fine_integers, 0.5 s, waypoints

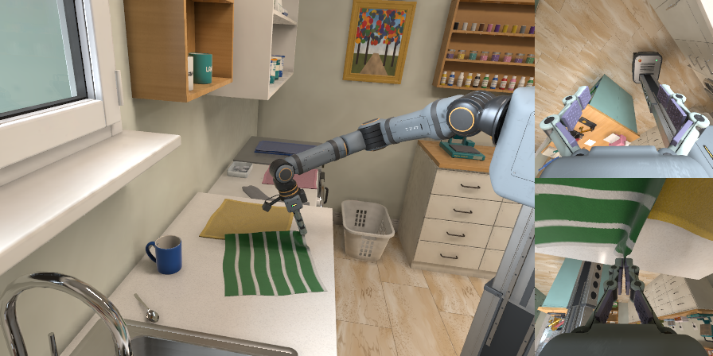R 277 -565 91, -35 17 -92, -49 -87 2, 2. L 401 336 511, 0 0 -100, 0 -100 0, 106. Camera 1002 174 690, -56 -74 -38, -81 59 6
27667,-56537,9096,-29086,7594,5893,212,40148,33629,51072,-31396,-4,29,10600

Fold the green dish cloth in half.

32692,-46409,10345,-30101,8006,4653,413,40207,33631,51053,-31413,-6,8,10600
